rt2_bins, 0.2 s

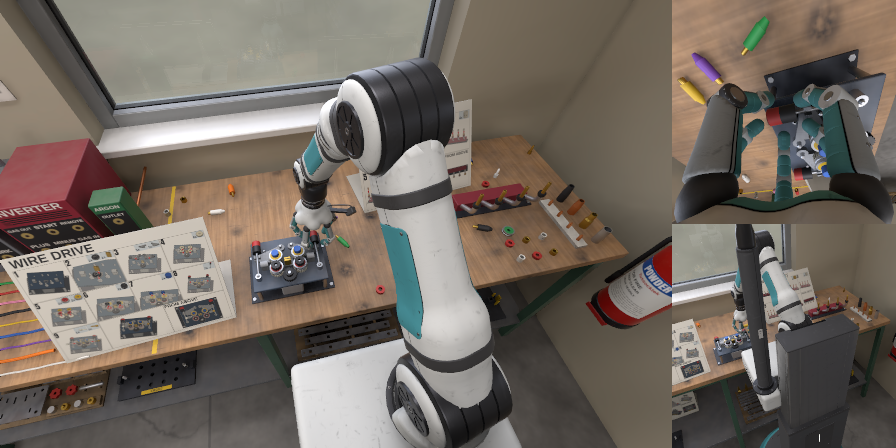R 547 108 949, 1 3 -100, -34 94 2, 48, tips 0 -32 147, 31 -10 147, 19 26 147, -19 26 147, -34 -11 146. Base. Camera 15 171 1702, 59 -14 -80, -23 -97 0

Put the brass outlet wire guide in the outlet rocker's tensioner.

0 128 128 129 128 128 128 179 128 129 128 127 129 128 128 128 128 129 127 128 129 128 128 128 128 128
